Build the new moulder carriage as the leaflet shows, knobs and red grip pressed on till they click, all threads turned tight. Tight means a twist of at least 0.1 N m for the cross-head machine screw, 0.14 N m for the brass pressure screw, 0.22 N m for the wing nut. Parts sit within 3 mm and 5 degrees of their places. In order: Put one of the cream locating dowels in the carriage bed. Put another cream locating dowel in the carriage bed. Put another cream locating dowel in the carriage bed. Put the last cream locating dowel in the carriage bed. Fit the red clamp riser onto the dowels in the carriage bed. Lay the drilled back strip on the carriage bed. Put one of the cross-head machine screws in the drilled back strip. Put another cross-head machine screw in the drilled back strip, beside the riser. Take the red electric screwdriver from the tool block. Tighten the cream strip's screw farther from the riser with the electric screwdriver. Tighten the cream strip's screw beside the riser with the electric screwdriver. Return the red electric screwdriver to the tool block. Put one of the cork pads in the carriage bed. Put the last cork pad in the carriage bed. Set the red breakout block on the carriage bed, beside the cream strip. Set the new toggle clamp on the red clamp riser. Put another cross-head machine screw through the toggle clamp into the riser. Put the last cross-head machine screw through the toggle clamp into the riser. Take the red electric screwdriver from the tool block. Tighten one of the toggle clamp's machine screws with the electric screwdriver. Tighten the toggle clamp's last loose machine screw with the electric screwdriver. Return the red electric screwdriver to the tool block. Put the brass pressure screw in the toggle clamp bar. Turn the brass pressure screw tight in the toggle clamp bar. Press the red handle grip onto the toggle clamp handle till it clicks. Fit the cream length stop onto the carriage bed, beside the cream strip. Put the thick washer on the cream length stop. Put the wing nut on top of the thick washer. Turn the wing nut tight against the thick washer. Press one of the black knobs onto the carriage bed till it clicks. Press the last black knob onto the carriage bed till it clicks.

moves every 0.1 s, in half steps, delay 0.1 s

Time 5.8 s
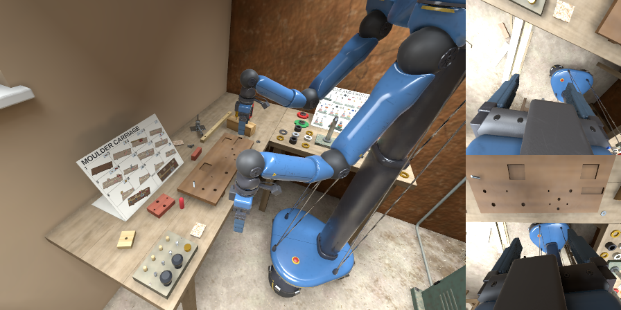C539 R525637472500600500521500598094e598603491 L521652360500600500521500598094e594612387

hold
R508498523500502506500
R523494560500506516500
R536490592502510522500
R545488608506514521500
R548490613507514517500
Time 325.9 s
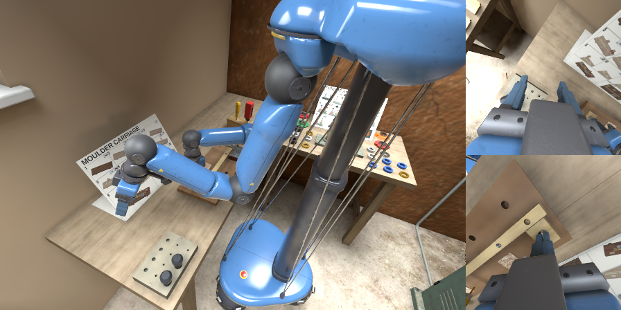C539 R472684429500600500417500445003e546625460 L431641359463593499498500600062e519630371

R501500502502616499500
R502500504502618499500
R504500503502618499500
R504500503502616499500
R504500503502616499500
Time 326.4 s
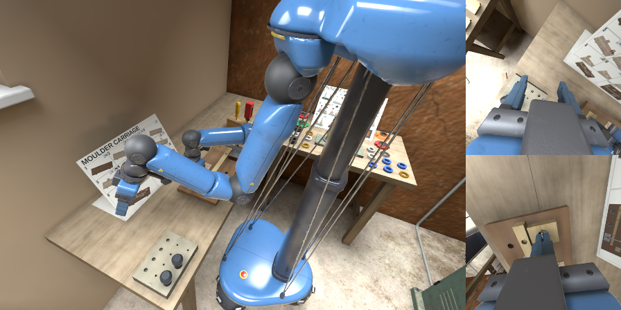C539 R472684429500600500414500551003e546625460 L431641359463593499498500600062e519630371

R504500503502618499500
R504500503502618499500
R504500500501616497500
R504500500499616498500
R504500500499616498500
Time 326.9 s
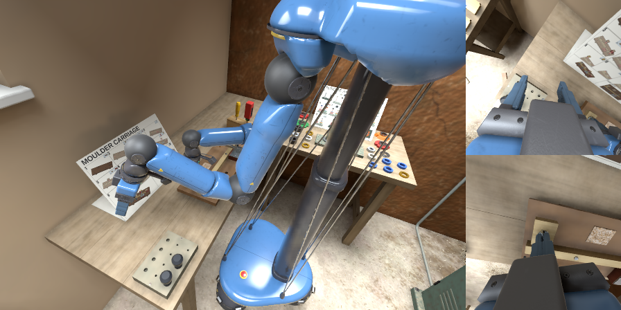C539 R472684429500600500510500600003e546625460 L431641359463593499498500600062e519630371

R504500500499616498500
R504500500499616498500
R504500500499616498500
R504500498499616498500
R502500499499616498500
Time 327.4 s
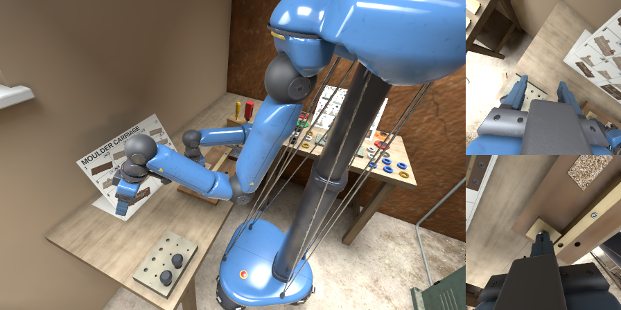C539 R472684429500600500594500535003e546625460 L431641359463593499498500600062e519630371

R502500499500616500500
R502500499500616500500
R502500499500618500500
R502500499500590500500
R502500499500542500500
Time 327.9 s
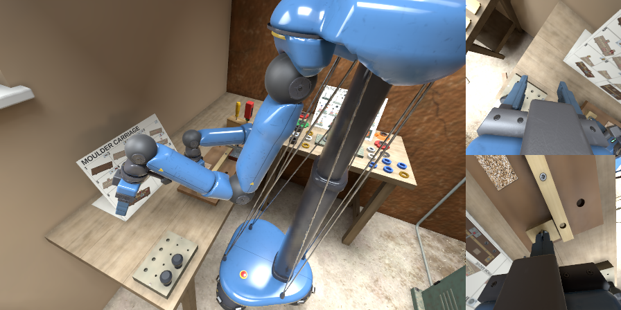C539 R472685429500600500572500430003e546625460 L431641359462593499498500600062e519630371

hold
hold
R500500500500500500540
R500500500500500500540
R500500500500500500540
R500500500500500500540
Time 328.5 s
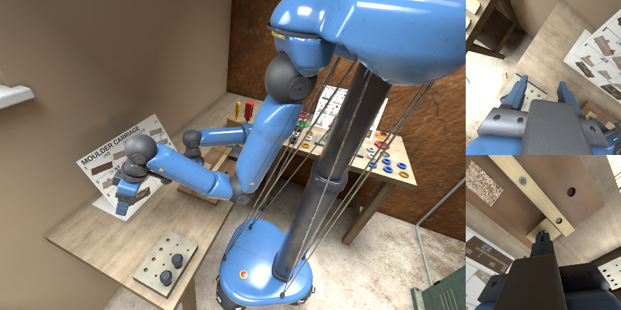C539 R472685429500600500557500418003e546625460 L431641359462593499498500600062e519630371

R500498500500500500538
hold
hold
hold
hold
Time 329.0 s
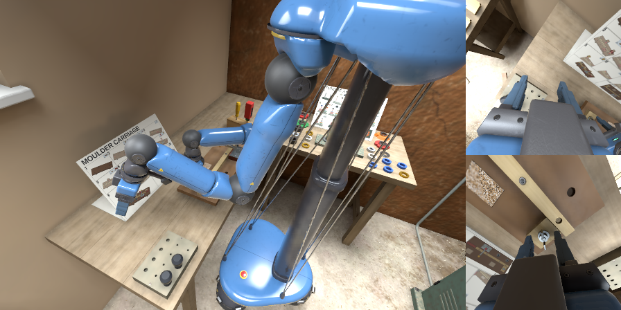C539 R472684429500600500557500418043e546625460 L431641359462593499498500600062e519630371

hold
R500500500500492500500
R500500500500454500500
R500500500500412500500
R500500500500394500500
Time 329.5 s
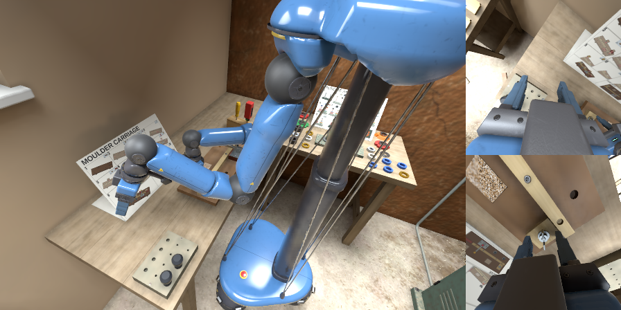C539 R472684429500600500569500428048e546625460 L431641359462593499498500600062e519630371

R502500499500392500500
R502498499500392500500
R500498500500390500500
R500500500499390498500
R500500500499392498500
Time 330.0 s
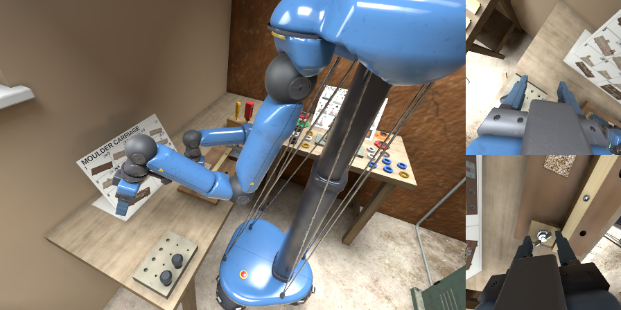C539 R472684429500600500597500524048e546625460 L431641359462593499498500600062e519630371

R500500500500392500500
R501500502500390500500
R501500502500390500500
R500498500500400500460
R500498500500438500460
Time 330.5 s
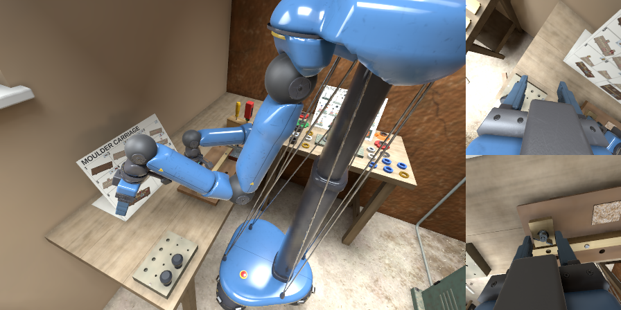C539 R472685429500600500527500596048e546625460 L431641359462593499498500600062e519630371

R500500500500478500460
hold
hold
R500498500500502500465
hold
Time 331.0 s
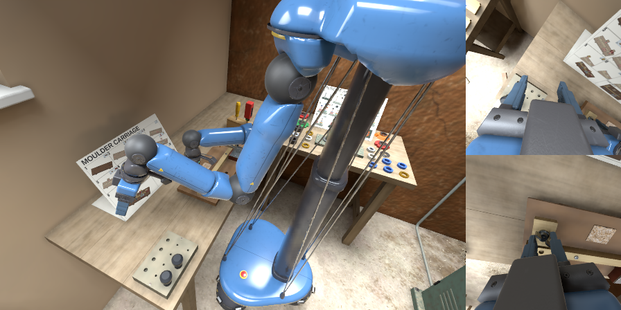C539 R472685429500600500500500600021e546625460 L431641359462593499498500600062e519630371

hold
R500500500500502500500
R500500500500514500500
R500500500500528500500
R500500500500526500500
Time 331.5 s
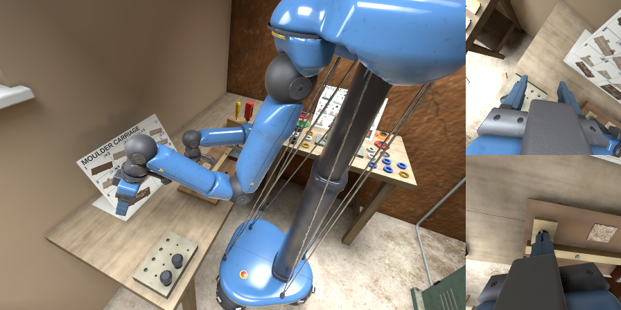C539 R472684429500600500505500600003e546625460 L431641359462593499498500600062e519630371

R501500502500520500500
R501500502500516500500
R501500502500516500500
R501500502500516500500
R501500502500516500500
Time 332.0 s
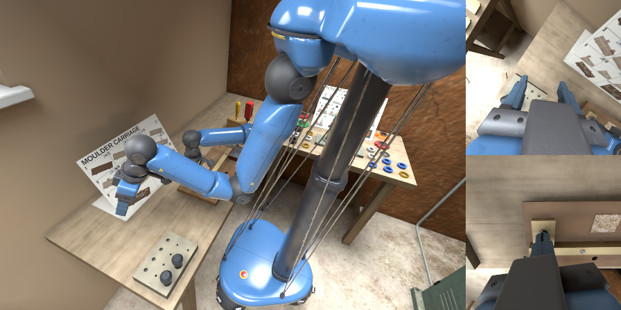C539 R472684429500600500522500597003e546625460 L431641359463593499498500600062e519630371

hold
R501500502500506500500
hold
hold
R501500502500504500523
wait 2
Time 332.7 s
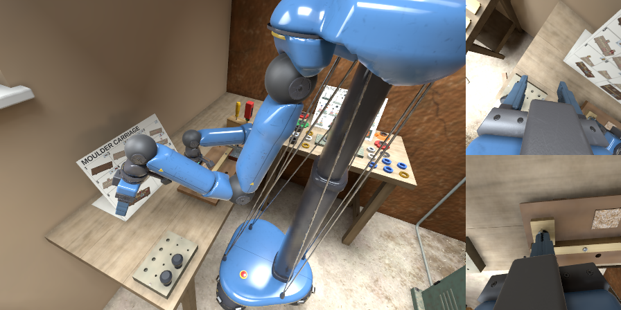C539 R472684429500600500528500596003e546625460 L431641359462593499498500600062e519630371

hold
hold
hold
hold
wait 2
R500476500 L522524478504490494494
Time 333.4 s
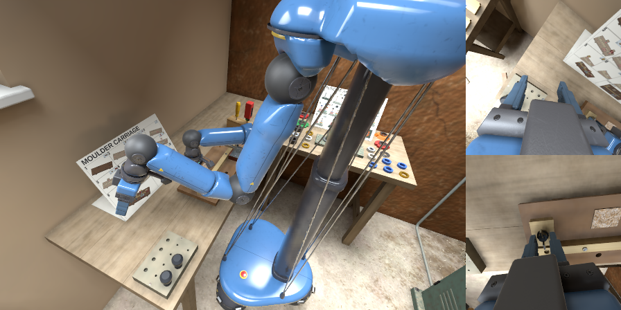C539 R472685429500600500530500595026e546625460 L431641359462593499498500600062e519630371

R504456507 L547552455508478485500
R518458545504504503500 L560568441511470481500
R532466587506510504500 L568572435510466479500
R539468610507512505500 L571574431507466479500
R540470616508512507500 L570574434506466477500
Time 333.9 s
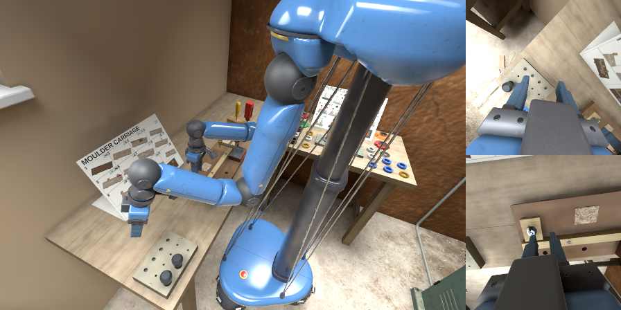C539 R476676439498600502533499594026e551627464 L443655347475597500477494597056e526632371

R539470615507514505500 L568576435504464476500
R539470615507514505500 L566574434502464477500
R539470615508512507500 L558564442502470481500
R539470615508512507500 L545548455499478485500
R541468614508514507500 L525524474498486492500
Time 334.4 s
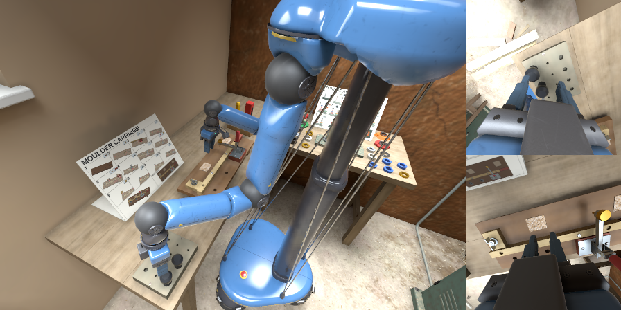C539 R486667471492599508544496589026e567632473 L461675329496600500446497584056e530632370

R542468616506514508500 L507506492
R540470616506512508500
R539470615508512507500
R539468615508514507500
R539468615506514508500
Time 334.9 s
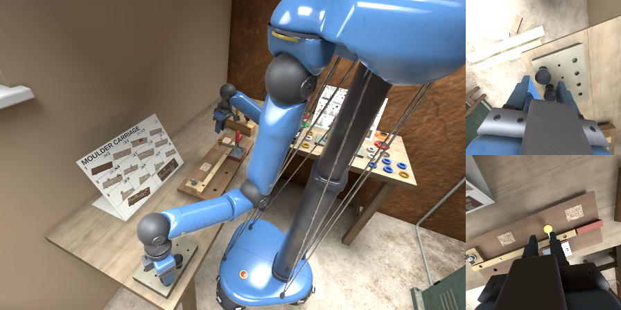C539 R497658502486598514555496583026e577633475 L465679326499600500441500581056e531632370

R539468615506512508500
R539468615506512508500
R540468616506514508500
R538468617506514508500
R539468615506512508500
